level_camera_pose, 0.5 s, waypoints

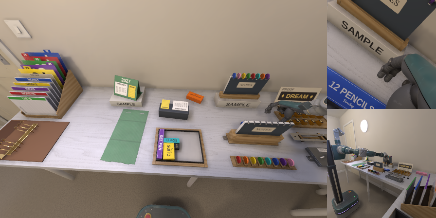R 577 507 396, -13 99 -2, -7 1 100, 62, tips 15 9 124, 24 85 125, 7 85 125, -10 40 66, -21 39 59. Base. Camera 595, 0 74 67, 100 0 0
R644627349487599498493501600062t500500500i500500500m500500500r500500500l500500500 B500500500

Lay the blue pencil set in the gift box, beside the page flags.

R653634349486599500504501600062i500501500r500500499l500500499
